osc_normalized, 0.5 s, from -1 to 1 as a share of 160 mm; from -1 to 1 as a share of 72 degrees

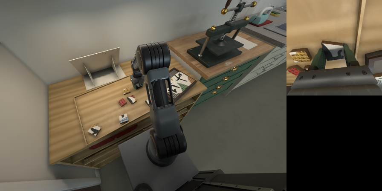R 525 -91 26, 0 0 -100, 7 -100 0, 52. Base. Head -27 54. Camera 5 133 666, 52 -27 -81, -46 -89 0

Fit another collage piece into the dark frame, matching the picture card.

[-0.044, -0.100, 0.194, 0.000, 0.000, -0.078, -0.06, 0.000, 0.000, 0.000, 0.000, 0.000]
